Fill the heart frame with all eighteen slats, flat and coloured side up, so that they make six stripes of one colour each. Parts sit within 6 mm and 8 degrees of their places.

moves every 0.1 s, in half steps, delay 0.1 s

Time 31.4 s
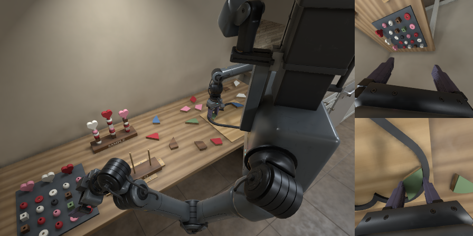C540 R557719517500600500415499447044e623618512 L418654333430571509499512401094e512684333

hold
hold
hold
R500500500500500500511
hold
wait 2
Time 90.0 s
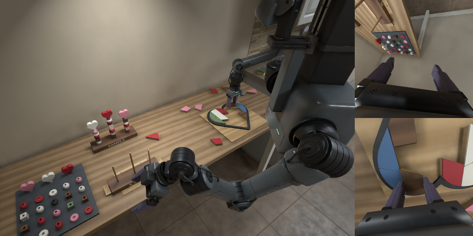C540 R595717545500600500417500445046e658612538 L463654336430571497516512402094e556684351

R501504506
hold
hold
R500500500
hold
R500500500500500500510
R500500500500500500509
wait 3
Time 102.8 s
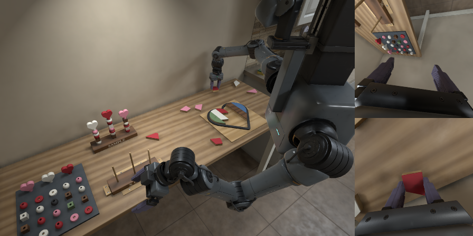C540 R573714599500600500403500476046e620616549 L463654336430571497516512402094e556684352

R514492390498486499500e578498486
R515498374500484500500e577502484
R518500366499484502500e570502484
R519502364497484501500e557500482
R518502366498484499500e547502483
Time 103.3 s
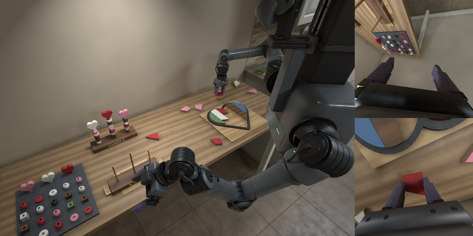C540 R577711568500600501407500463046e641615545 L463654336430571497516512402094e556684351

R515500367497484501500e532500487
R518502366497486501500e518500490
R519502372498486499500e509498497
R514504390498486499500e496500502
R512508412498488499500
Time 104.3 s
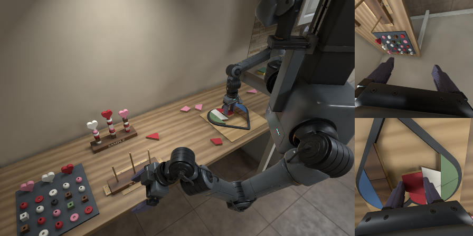C540 R584713518500600500416500445046e646615543 L463654336430571497516512402094e556684351

R500500500
hold
R500502500
R499504502
R499510502
R500518500
R500520500
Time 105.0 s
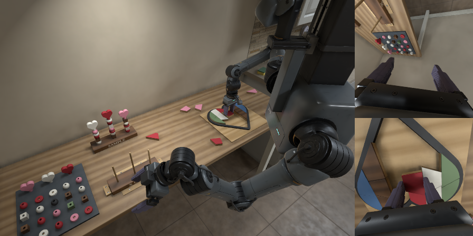C540 R584715519500600500416500445046e645615544 L463654336430571497516512402094e556684351

R500518500
R499512502
R493504503
hold
hold
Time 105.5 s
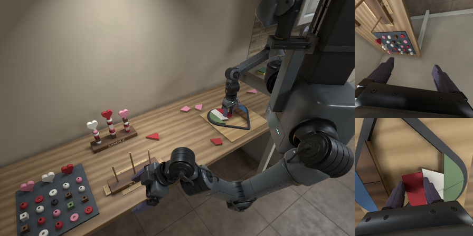C540 R583719519501600499416500445046e643615544 L463654336430571497516512402094e556684351

hold
R500500500500500500510
R500500500500500500509
hold
hold
hold
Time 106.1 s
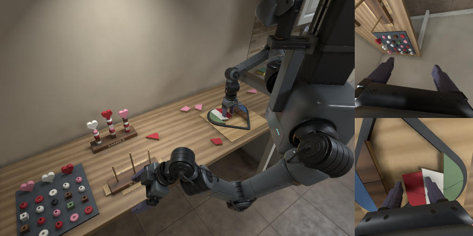C540 R583718519501600499416500445055e643615544 L463654336430571497516512402094e556684351

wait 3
R500490500500500500507
R500482500
R500480500
R500480500
R500488500
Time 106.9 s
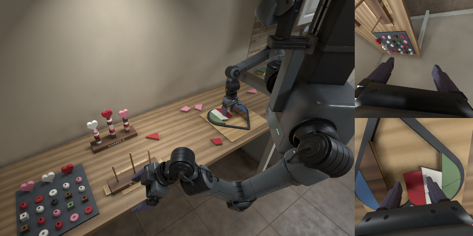C540 R583715519501600500416500445062e644615544 L463654336430571497516512402094e556684351

hold
R500500500
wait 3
B498499499
B491493496
B482485491
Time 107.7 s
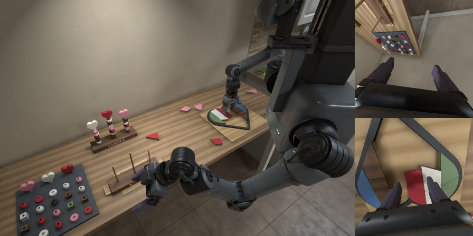C540 R584714519500600499416500446062e646615544 L463653336430571497516512402094e556684352

B472477486
B464470482
B459464479
B456460477
B455458477
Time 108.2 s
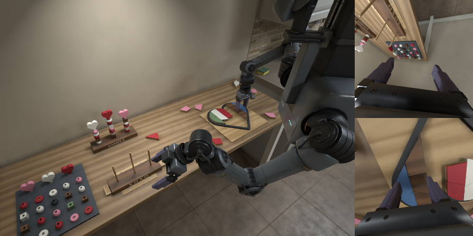C540 R612714534501600499413500451062e671615554 L480654359430571502510512401094e571684367

B455457477
B457459477
B460463479
R498500499 B466468482
B473475486
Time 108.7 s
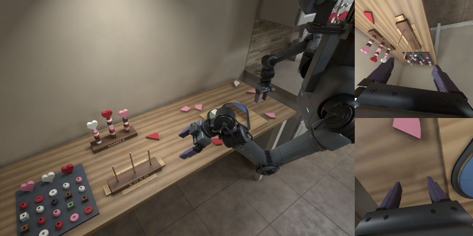C540 R651714554501600499409500459062e712615568 L504654391430571508501512401094e596684390

B482483490
B491491495
hold
hold
hold
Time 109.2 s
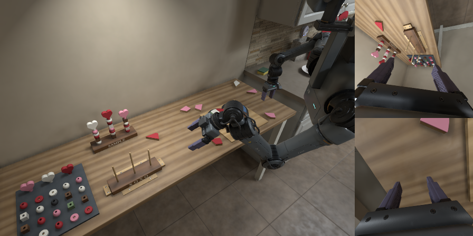C540 R662714559500600499408500461062e727615572 L511654399430571510499512401094e605684398

hold
hold
hold
hold
R497500507500494500500
R490500518500486500500
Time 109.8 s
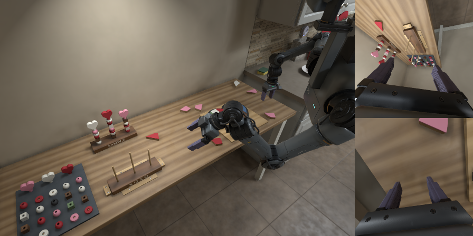C540 R661714558500600499408500461062e727615572 L511654399430571510499512401094e605684398

R478498543500466500500
R466498570500444500500
R453500597500426500500
R444500611500412500500
R441500619500406500500
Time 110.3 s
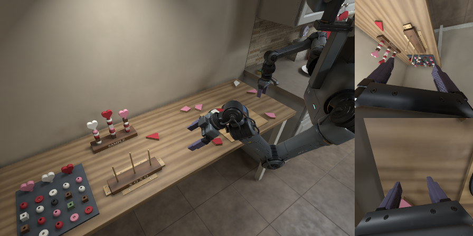C540 R654714574501600499431500427062e720614575 L511654399430571510499512401094e605684398

R441500620502404501500
R441500620502402501500
R441500620502402501500
R442500621502404501500
R445502616503408499500e397506513
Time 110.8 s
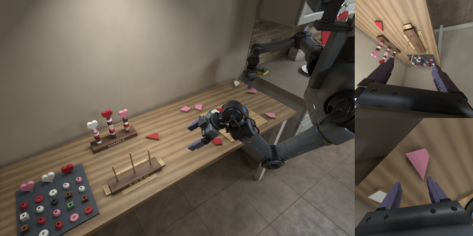C540 R637714607500600499516499401062e699616582 L511654399430571510499512401094e605684398

R452510599503420499500e393504507
R460514581502436501500
R476518551502458501500
R489516526503478499500
R498510510
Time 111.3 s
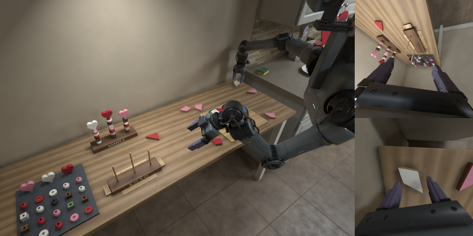C540 R625716631500600500574500432062e673618583 L511654399430571510499512401094e605684398

hold
hold
hold
R500516500
R500530500500500500476
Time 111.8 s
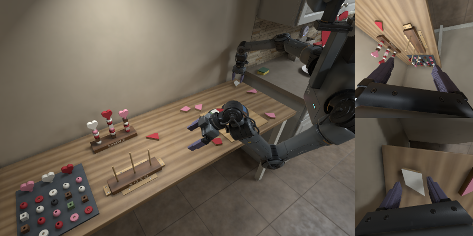C540 R625718632501600501576500435062e671619583 L511654399430571510499512401094e605684398

R501524498
R500510500
hold
hold
hold
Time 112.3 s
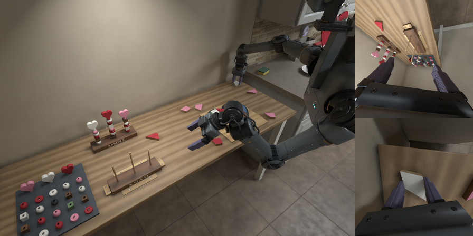C540 R625722632501600501576500435047e670621582 L511654399430571510499512401094e605684398

hold
hold
R500484500
R499468497
R498458490500498500500
R492458477500494500500
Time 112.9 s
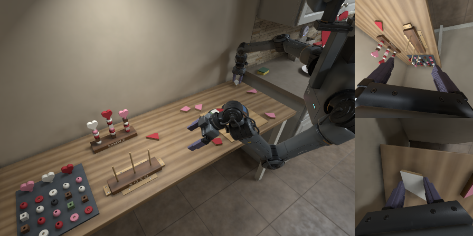C540 R624719632500600501576500435046e671620583 L511654399430571510499512401094e605684398

R482470449500486500500
R475482420498478499500
R467492397498472499500
R464498385500468500500
R460500379500466500500
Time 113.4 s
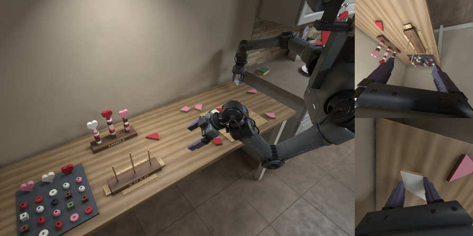C540 R619711615501600501586500448046e680616584 L511654399430571510499512401094e605684398

R461500377498464499500e489494500
R460500379497464501500e478492500
R460500379497466501500
R461502377498466499500
R458500378500466500500
